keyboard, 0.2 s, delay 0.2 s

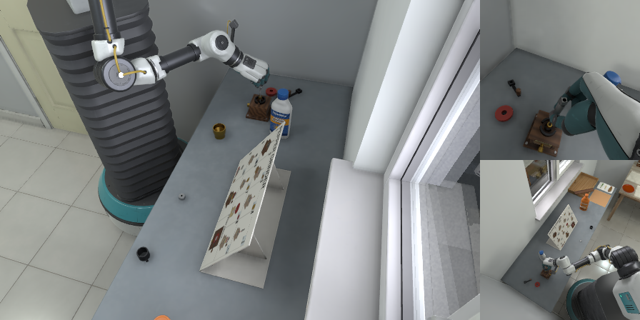R 58 727 1002, 19 93 33, 93 -7 -35, 1, tips 15 35 125, 16 56 125, 7 45 63, -10 43 56, -22 42 51. Base. Camera 873, -1 75 66, 100 2 0

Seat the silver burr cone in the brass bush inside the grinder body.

> f13 x1
